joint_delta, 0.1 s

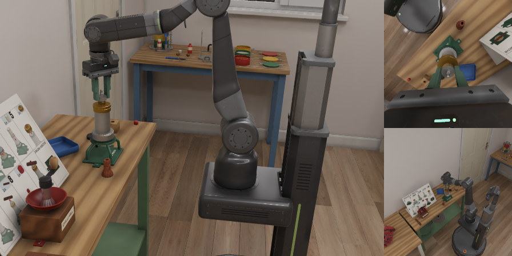R joints -6 22 79 0 79 45, 522 -20 225, 0 0 -100, 63 78 0, 31. Torso joints 367. Base. Camera 89 1390 737, 8 -92 -39, -99 -11 5

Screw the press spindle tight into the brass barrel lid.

R503501499505501791469 B500500500
